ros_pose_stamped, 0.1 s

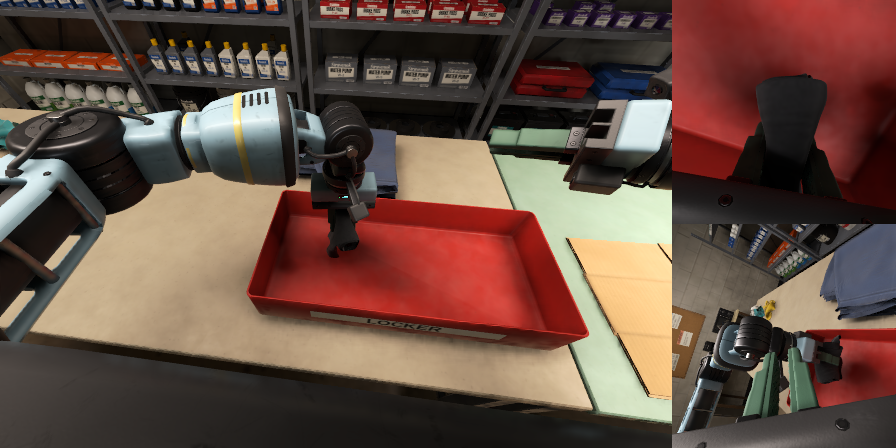R 487 -164 1136, 44 85 -29, 46 -48 -75, 11. L 511 36 908, 0 -1 -100, -13 99 -1, 29. Base. Head 7 52. Camera 178 9 1331, 62 8 -78, 12 -99 0
right_pose: {position: {x: 0.4868, y: -0.1641, z: 1.1359}, orientation: {x: -0.798, y: -0.083, z: -0.325, w: 0.501}}
right_gripper: {position: 0.0105}
left_pose: {position: {x: 0.5110, y: 0.0359, z: 0.9076}, orientation: {x: 0.068, y: -0.998, z: 0.004, w: 0.001}}
left_gripper: {position: 0.0289}
base: {forward: 0.0000, left: 0.0000, turn_left: 0.000}
head: {pan: 0.121, tilt: 0.899}

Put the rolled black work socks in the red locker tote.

right_pose: {position: {x: 0.4870, y: -0.1643, z: 1.1358}, orientation: {x: -0.798, y: -0.083, z: -0.325, w: 0.501}}
left_pose: {position: {x: 0.5099, y: 0.0327, z: 0.9099}, orientation: {x: 0.025, y: -1.000, z: 0.004, w: 0.002}}
left_gripper: {position: 0.0283}
head: {pan: 0.120, tilt: 0.898}
